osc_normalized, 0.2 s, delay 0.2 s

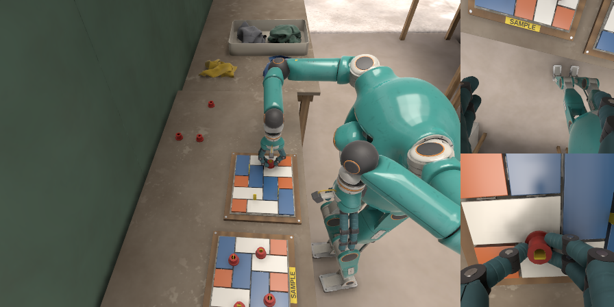R 404 -85 48, -1 -2 -100, 98 -19 0, 16, tips 0 -17 145, 12 16 146, -12 17 146. L 322 346 285, 0 0 -100, 0 -100 0, 126, tips 0 75 145, 12 -74 147, -12 -74 147. Base. Camera 600 755 995, -3 -69 -72, -99 9 -5

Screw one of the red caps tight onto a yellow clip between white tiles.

[0.003, 0.006, -0.001, -0.007, -0.010, -0.642, 0.98, 0.000, 0.000, 0.000, 0.000, 0.000, 0.000, 0.000, 0.000, 0.000, 0.000, 0.000, 0.000, 0.000, 0.000, 0.000, -1.00, 0.000, 0.000, 0.000, 0.000, 0.000, 0.000, 0.000, 0.000, 0.000, 0.000, 0.000, 0.000]
